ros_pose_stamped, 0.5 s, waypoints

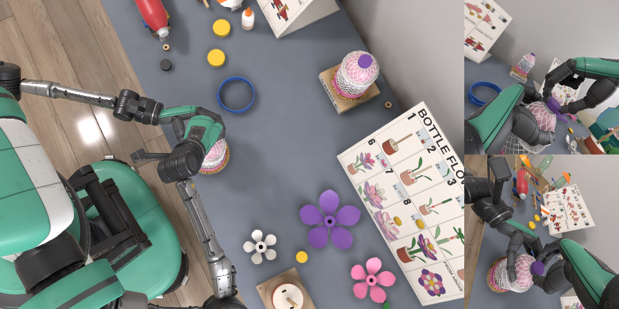R 451 -33 172, 17 -15 -97, 67 75 0, 24, tips 16 27 124, 24 67 125, 6 66 125, -10 43 56, -22 42 51. L 453 -32 129, 9 -98 -18, -99 -7 -10, 63, tips 15 -5 124, 21 -80 125, 4 -85 125, -13 -90 121, -28 -86 109. Base. Camera 360 -287 1370, 10 16 -98, 84 -54 0
right_pose: {position: {x: 0.4514, y: -0.0334, z: 0.1721}, orientation: {x: 0.354, y: 0.928, z: -0.041, w: 0.108}}
right_gripper: {position: 0.0237}
right_thumb: {thumb_x: 0.0157, thumb_y: 0.0274, thumb_z: 0.1240}
right_index: {index_x: 0.0243, index_y: 0.0666, index_z: 0.1251}
right_middle: {middle_x: 0.0062, middle_y: 0.0656, middle_z: 0.1249}
right_ring: {ring_x: -0.0104, ring_y: 0.0430, ring_z: 0.0556}
right_little: {little_x: -0.0221, little_y: 0.0422, little_z: 0.0507}
left_pose: {position: {x: 0.4534, y: -0.0324, z: 0.1290}, orientation: {x: 0.539, y: -0.546, z: 0.495, w: 0.408}}
left_gripper: {position: 0.0627}
left_thumb: {thumb_x: 0.0150, thumb_y: -0.0046, thumb_z: 0.1244}
left_index: {index_x: 0.0208, index_y: -0.0797, index_z: 0.1251}
left_middle: {middle_x: 0.0045, middle_y: -0.0848, middle_z: 0.1251}
left_ring: {ring_x: -0.0127, ring_y: -0.0904, ring_z: 0.1212}
left_little: {little_x: -0.0277, little_y: -0.0859, little_z: 0.1091}
base: {forward: 0.0000, left: 0.0000, turn_left: 0.000}

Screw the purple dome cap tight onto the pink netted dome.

right_pose: {position: {x: 0.4506, y: -0.0323, z: 0.1712}, orientation: {x: 0.524, y: 0.844, z: -0.066, w: 0.096}}
right_gripper: {position: 0.0089}
right_thumb: {thumb_x: 0.0195, thumb_y: 0.0464, thumb_z: 0.1181}
right_index: {index_x: 0.0219, index_y: 0.0555, index_z: 0.1221}
right_middle: {middle_x: 0.0060, middle_y: 0.0580, middle_z: 0.1223}
right_ring: {ring_x: -0.0106, ring_y: 0.0433, ring_z: 0.0555}
right_little: {little_x: -0.0217, little_y: 0.0421, little_z: 0.0506}
left_pose: {position: {x: 0.4539, y: -0.0327, z: 0.1289}, orientation: {x: 0.540, y: -0.545, z: 0.494, w: 0.409}}
left_gripper: {position: 0.0479}
left_thumb: {thumb_x: 0.0180, thumb_y: -0.0266, thumb_z: 0.1234}
left_index: {index_x: 0.0208, index_y: -0.0737, index_z: 0.1251}
left_middle: {middle_x: 0.0044, middle_y: -0.0788, middle_z: 0.1242}
left_ring: {ring_x: -0.0137, ring_y: -0.0864, ring_z: 0.1222}
left_little: {little_x: -0.0276, little_y: -0.0846, little_z: 0.1093}
base: {forward: -0.0001, left: 0.0002, turn_left: 0.000}
